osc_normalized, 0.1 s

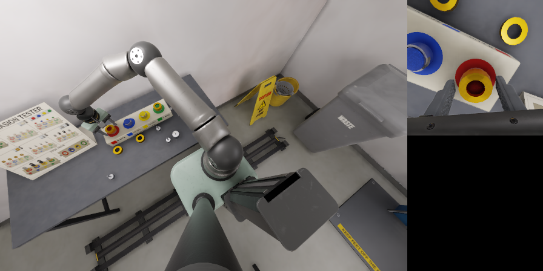R 507 386 87, 0 0 -100, -50 87 0, 60. Base. Camera -20 120 754, 31 -20 -93, -53 -85 0

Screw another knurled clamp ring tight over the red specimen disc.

[0.000, 0.000, 0.000, 0.000, 0.000, 0.000, -0.09, 0.000, 0.000, 0.000]
